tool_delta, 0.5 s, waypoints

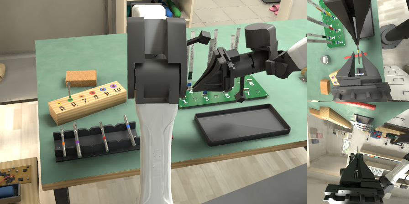R 141 567 816, -96 21 -17, 20 13 -97, 4. L 103 545 805, 37 90 22, 21 15 -97, 20. Camera 721, 3 60 80, 100 -5 0

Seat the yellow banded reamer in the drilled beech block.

R500500500500500500496 L496499515500499499501
